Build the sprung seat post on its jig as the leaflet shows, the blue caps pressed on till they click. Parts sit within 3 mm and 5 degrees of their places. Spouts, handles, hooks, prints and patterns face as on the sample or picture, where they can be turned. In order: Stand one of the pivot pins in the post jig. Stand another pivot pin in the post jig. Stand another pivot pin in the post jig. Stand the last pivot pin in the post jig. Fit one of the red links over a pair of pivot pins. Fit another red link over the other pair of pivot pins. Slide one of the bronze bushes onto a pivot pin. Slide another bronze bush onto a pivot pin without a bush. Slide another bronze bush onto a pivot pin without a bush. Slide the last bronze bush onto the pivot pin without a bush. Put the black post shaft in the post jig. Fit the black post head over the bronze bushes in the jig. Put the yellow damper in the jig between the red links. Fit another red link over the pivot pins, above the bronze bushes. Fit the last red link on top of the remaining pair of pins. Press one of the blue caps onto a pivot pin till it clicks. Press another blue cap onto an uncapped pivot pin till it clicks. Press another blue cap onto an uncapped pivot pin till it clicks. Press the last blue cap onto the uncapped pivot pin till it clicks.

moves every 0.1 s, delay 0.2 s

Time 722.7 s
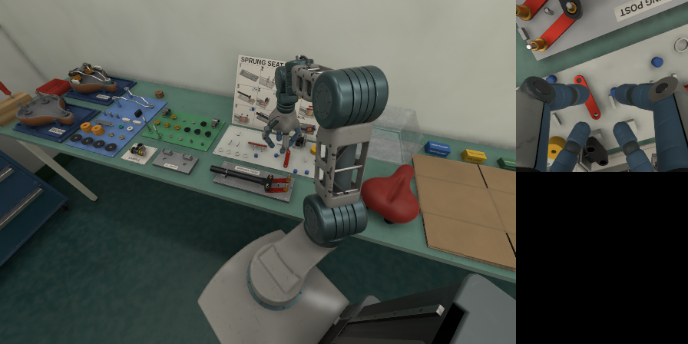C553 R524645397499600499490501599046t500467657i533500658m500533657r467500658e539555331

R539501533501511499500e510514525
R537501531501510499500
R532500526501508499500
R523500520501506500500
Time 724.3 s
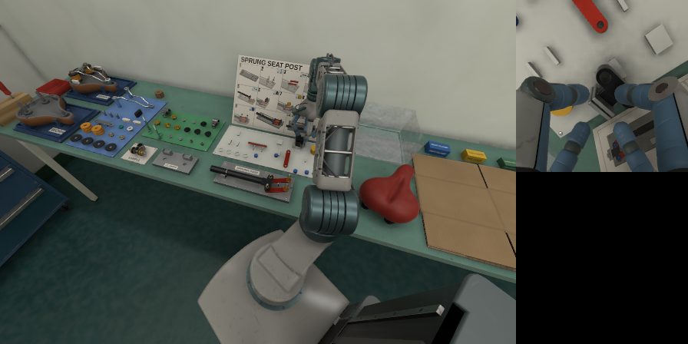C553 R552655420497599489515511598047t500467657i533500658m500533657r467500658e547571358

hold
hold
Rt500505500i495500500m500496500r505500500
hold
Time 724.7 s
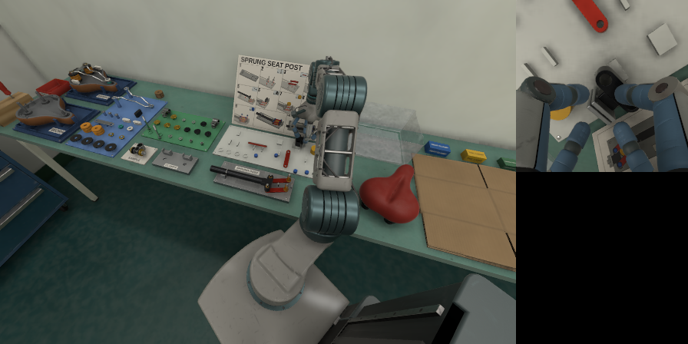C553 R552657419497599489515511598047t500467657i533500658m500533657r467500658e547572358

Rt500505500i495500500m500496500r505500500
Rt500505500i495500500m500496500r505500500
Rt500505500i495500500m500496500r505500500
Rt500505500i495500500m500496500r505500500
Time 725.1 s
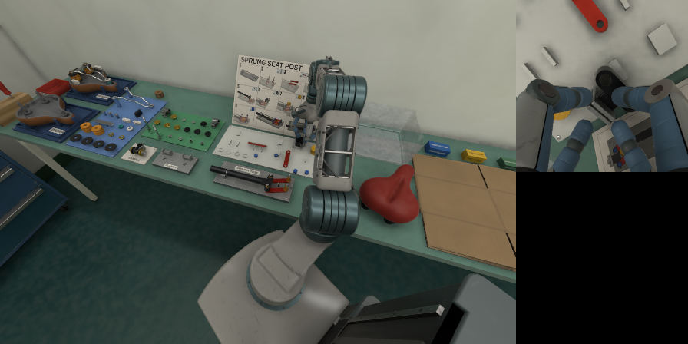C553 R552657419497599489515511598036t500473658i527500658m500528657r472500658e547572358

Rt500500499i495500500m500501500r505500500
Rt500499500i495500500r505500500
Ri495500500r505500500
Ri495500500r505500500
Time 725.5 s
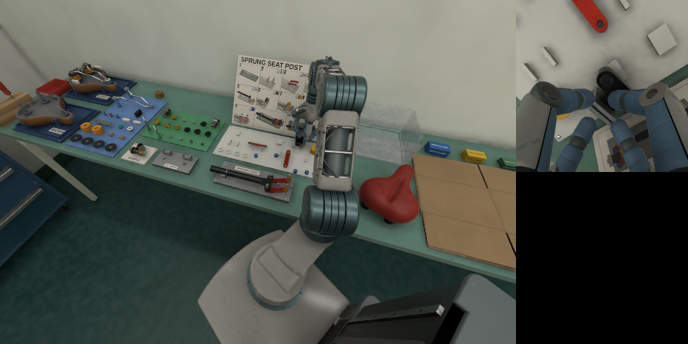C553 R552657419497599489515511598035t500475658i522500658m500528658r477500658e547572357

Ri495500500r505500500
Ri495500500r505500500
Ri495500500r505500500
Ri494500500r506500500
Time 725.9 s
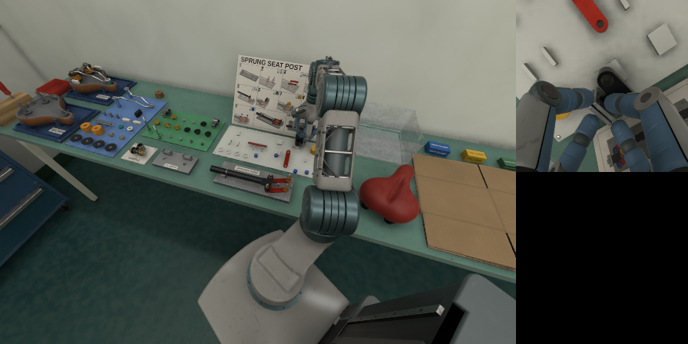C553 R552657419497599489515511598036t500474658i516500658m500529657r483500658e547572357

Rt500504499i496500498m500496499r504500498
Rt500510496i488500493m500487495r513500493
Rt500514493i480500487m500479491r520500487
Rt500515493i477500486m500478490r522500486
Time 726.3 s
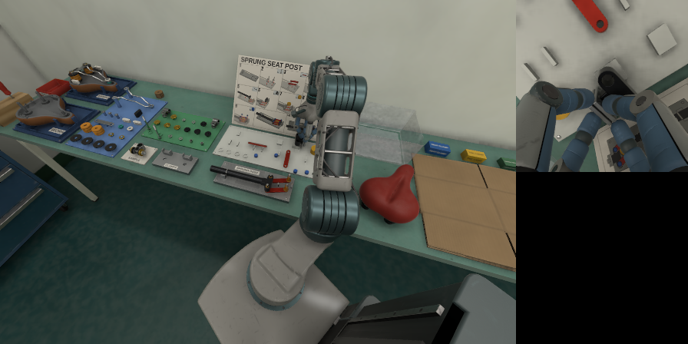C553 R552657419497599489515511598032t500476657i514500658m500527657r486500658e547572357

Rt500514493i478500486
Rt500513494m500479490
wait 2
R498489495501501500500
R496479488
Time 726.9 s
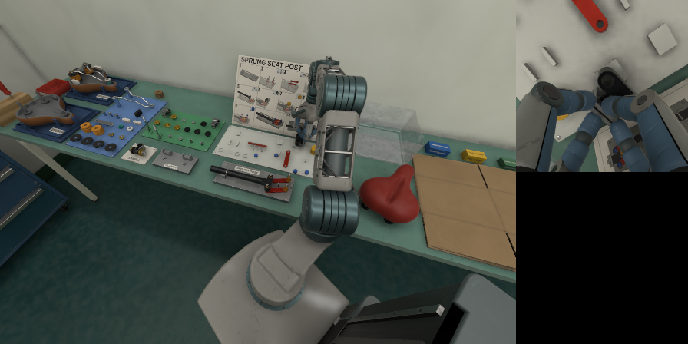C553 R552657419497599489515511598030t500477657i513500657m500526657r487500657e547572358

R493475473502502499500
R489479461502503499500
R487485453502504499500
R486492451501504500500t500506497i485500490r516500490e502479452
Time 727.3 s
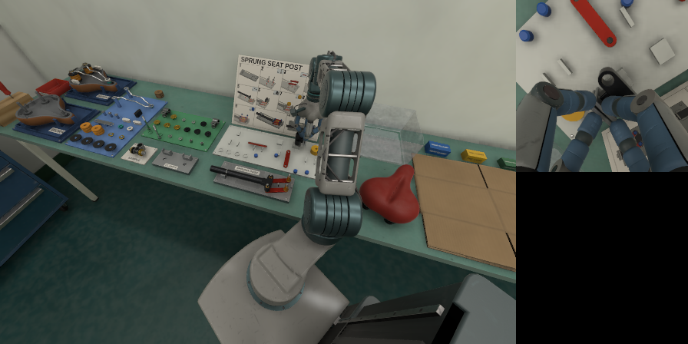C553 R550650412498600492517508598026t500480655i511500656m500525656r488500657e547566350

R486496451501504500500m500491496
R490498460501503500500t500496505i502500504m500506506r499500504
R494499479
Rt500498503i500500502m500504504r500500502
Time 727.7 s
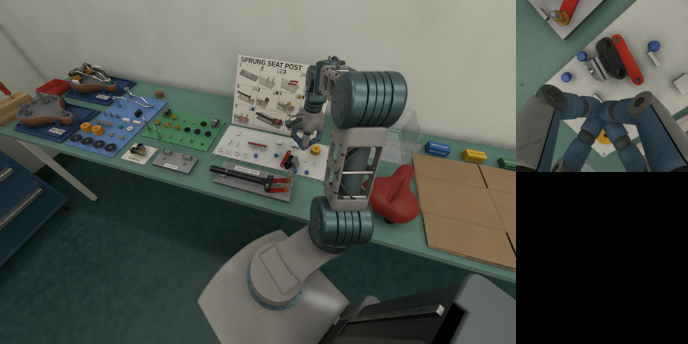C553 R544646392499600496523505597009t500486653i507500654m500514652r493500654e547555330

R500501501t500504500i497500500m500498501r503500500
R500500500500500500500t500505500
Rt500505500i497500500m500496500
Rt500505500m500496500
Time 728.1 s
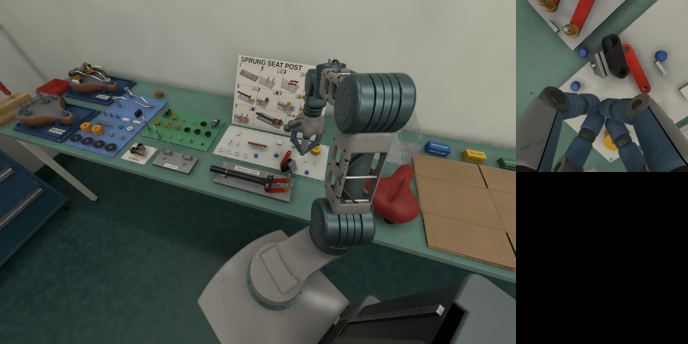C553 R543646389499600495523505597015t500484657i508500658m500518657r492500658e547554325

Rt500502499i502500499m500498500r498500499
R496500498500504500500t500488499i518500499m500510500r483500499
R491500495501510499500t500485499i524500499m500517500r477500499
R488500493501514499500t500484500
